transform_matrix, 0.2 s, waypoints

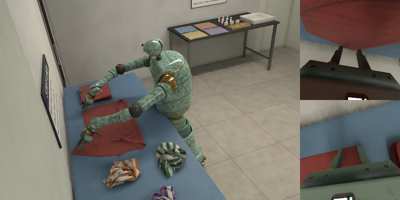R 758 -129 832, 61 8 -79, 13 -99 1, 44. L 775 349 830, 70 9 -71, -13 99 0, 43. Base. Camera 445 1824 1986, -11 -85 -51, -98 19 -9
right matrix: 0.778 0.133 0.614 0.758 0.110 -0.991 0.075 -0.129 0.619 0.009 -0.785 0.832; gripper: 0.044
left matrix: -0.702 -0.129 0.701 0.775 -0.089 0.992 0.094 0.349 -0.707 0.004 -0.707 0.830; gripper: 0.043
base: 0.000 0.000 0.000

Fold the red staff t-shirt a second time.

right matrix: 0.778 0.133 0.614 0.757 0.110 -0.991 0.075 -0.130 0.619 0.009 -0.786 0.830
left matrix: -0.702 -0.129 0.701 0.775 -0.089 0.992 0.093 0.349 -0.707 0.003 -0.707 0.828
